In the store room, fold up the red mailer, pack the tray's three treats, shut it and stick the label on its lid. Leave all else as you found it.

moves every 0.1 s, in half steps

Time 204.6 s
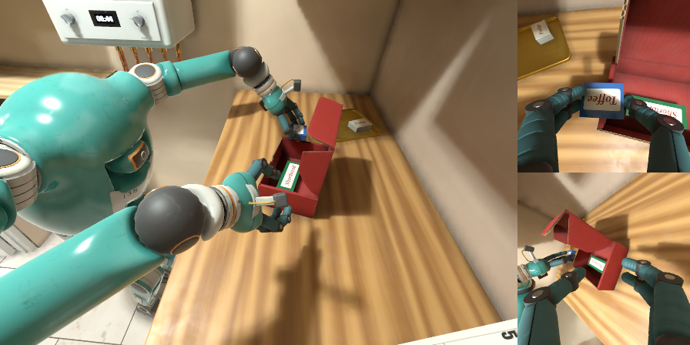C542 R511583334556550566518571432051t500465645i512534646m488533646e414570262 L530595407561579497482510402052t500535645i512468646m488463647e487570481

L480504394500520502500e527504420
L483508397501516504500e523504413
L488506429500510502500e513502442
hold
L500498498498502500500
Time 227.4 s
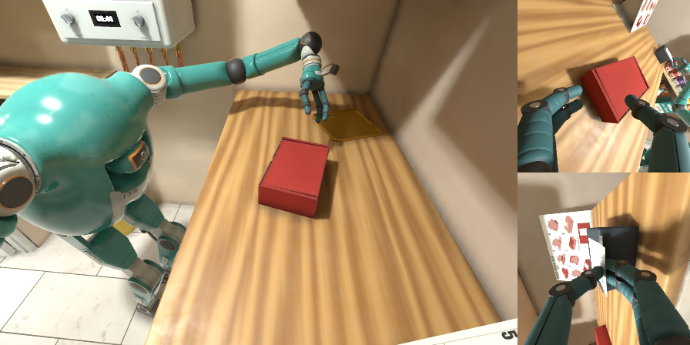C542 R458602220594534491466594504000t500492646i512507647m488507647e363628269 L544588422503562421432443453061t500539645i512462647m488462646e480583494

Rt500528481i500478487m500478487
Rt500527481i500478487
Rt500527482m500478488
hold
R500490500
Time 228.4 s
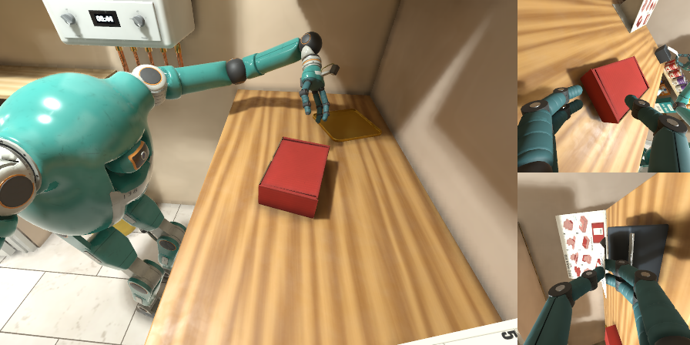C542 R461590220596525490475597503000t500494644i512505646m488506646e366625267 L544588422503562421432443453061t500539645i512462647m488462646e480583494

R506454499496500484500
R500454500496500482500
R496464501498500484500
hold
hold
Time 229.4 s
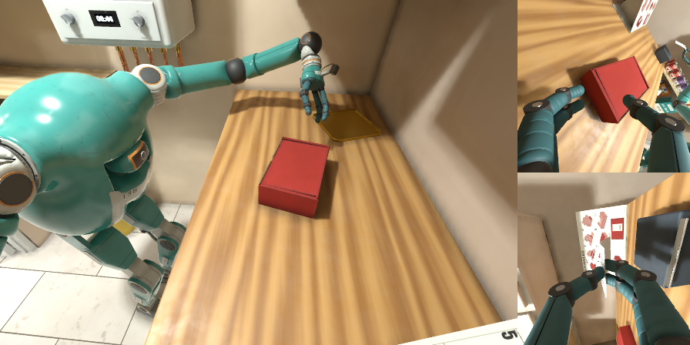C542 R467577225598515490485599502000t500494644i512505646m488506646e372624266 L544588422503562421432443453053t500536645i512465647m488465646e480583494

R565448569e530468479 Lt500495500i500505500m500505500
R560452577500502502500e533470482 Lt500495500i500505500m500505500
R555456582501502504500e531468483 Lt500495500i500505500m500505500
R550460587501502504500e531464483 Lt500495500i500506500m500505500
R547468592501504504500e531464485 Lt500495500i500506500m500505500
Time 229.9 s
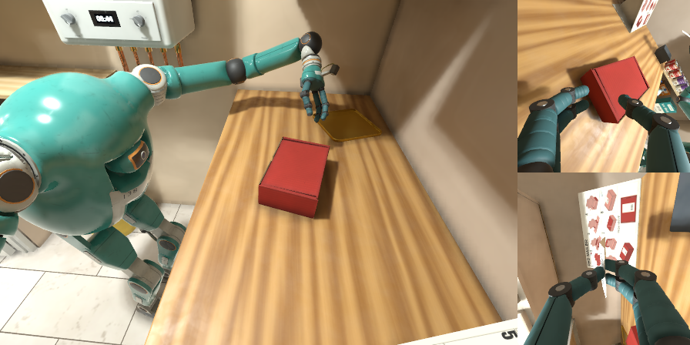C542 R482565248598518488482598503000t500494644i512505646m488506646e380615261 L544588422503562421432443453040t500529646i512472647m488472647e480583494

R542472595e536464488 Lt500495500i500506500m500505500
R541474597500502502500 Lt500495500i500506500m500505500
R539480598500504502500 Lt500495500i500506500m500505500
R535486601500504502500 Lt500495500i500506500m500505500
R534492603501504504500 Lt500495500i500506500m500505500
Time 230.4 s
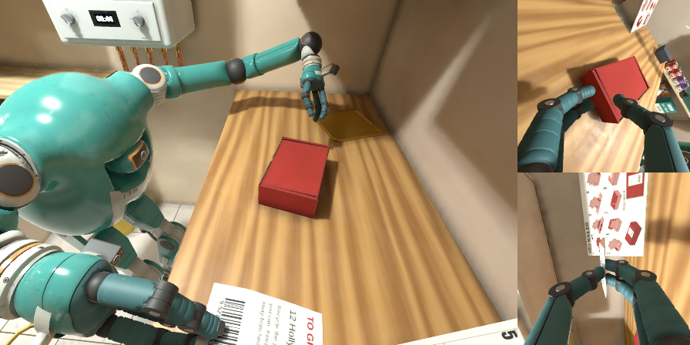C542 R492560275597521484480598504000t500494644i512505646m488506646e391604258 L544588422503562421432443453025t500521645i512481647m488479646e480583494

R532494604 Lt500495500i500506500m500505500
R530498604500504502500 Lt500495500i500506500m500505500
R530502604500504502500 Lt500495500i500506500m500505500
R530506604500504502500 Lt500495500i500506500m500505500
R530510604501504504500 Lt500495500i500506500m500505500
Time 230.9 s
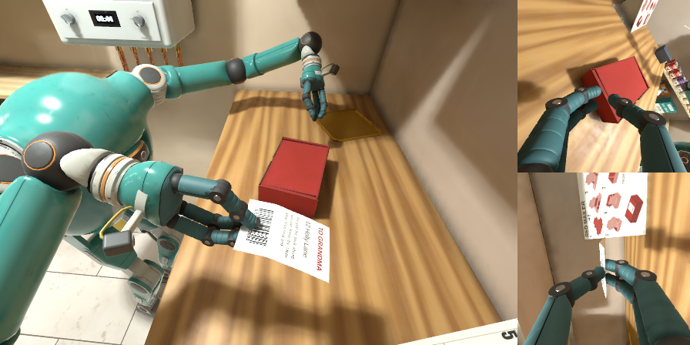C542 R499561303595523480478597505000t500494644i512505646m488506646e412593262 L544588422503562421432443453010t500514645i512489647m488486647e480583494

R530514606 Lt500495500i500506500m500505500
R530516606500502502500e594466553 Lt500495500i500506499m500505500
R528518604500504502500t500526483i500477487e581446549 Lt500495500m500505500
R527520602500506502500e575436553 Lt500495500m500505500
R527526602501504504500e571436562 Lm500505500
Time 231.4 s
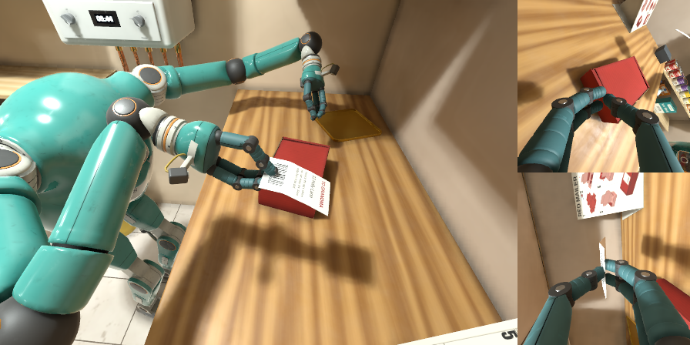C542 R506565331594525476476597506000t500494644i512505646m488506646e436582276 L544588422503562421432443453000t500507646i512495646m488493647e480583494

R529530602501504504500e566438567 Lt500496498i500503499m500503499
R531530600500504502500e562442576 Lt500487493i500511495m500510495
R531530600500504502500e558444583 Lt500478487i500519491m500517491
R529534600500504502500e551444591 Lt500476485i500520489m500519490
R530536598500504502500e542440595 L500498500t500483491i500514493m500512494
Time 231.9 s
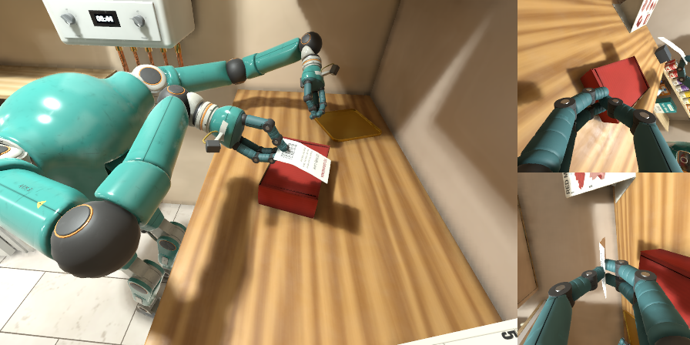C542 R514574358592527472474596508000t500494644i512505646m488506646e452566298 L544588422503562421432443453000t500501643i512499645m488498645e480583494

R532536595500504502500e535444601 L498496480502502500500t500490495i500509496m500507497
R532538595501504504500e529452602 L495492444506506501500t500497498i500503498m500501499
R532540595e523458610 L493488415508508500500t500502500i500499500m500497501
R534540595500502502500 L491484406510508500500t500502500i500499500
R525528572502502502500 L492484428508506498500
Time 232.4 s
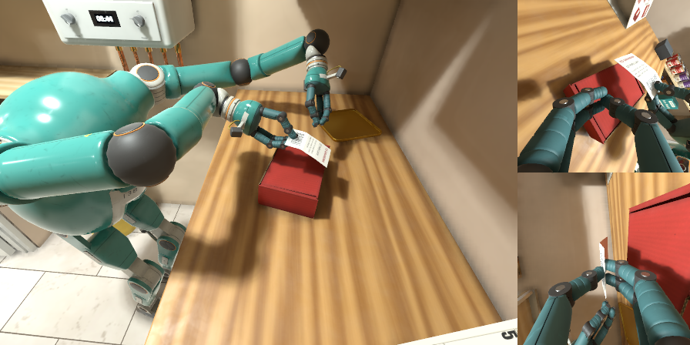C542 R522585384590529468473596509000t500494644i512505646m488506646e459555326 L543585404498567425429446454000t500504644i512497646m488495646e486581484

R510518535e498472546 L496498466e511494477
R502504508500500500500 L500498492e503498495
hold
hold
Lm500500501
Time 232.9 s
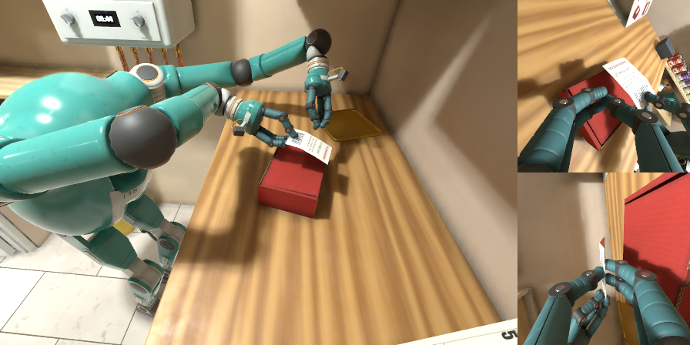C542 R522586386590529468472596509000t500494644i512505646m488506646e459552332 L543585402498567426429447454000t500504644i512496646m488495646e487580481

Lm500501500
L500500502
hold
hold
hold
R496518501504498507500e497492497
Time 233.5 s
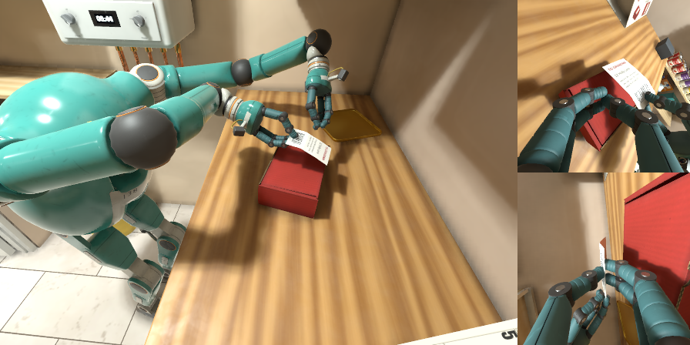C542 R522586386590529468472596509000t500494644i512505646m488506646e459552332 L543585402498567426429447454000t500505644i512497646m488496646e487580481

R490538502506496517500e496490493
R488546503506496519500e501504494
R488546503505498515500e503512497
R492530502504500509500e503512497
hold
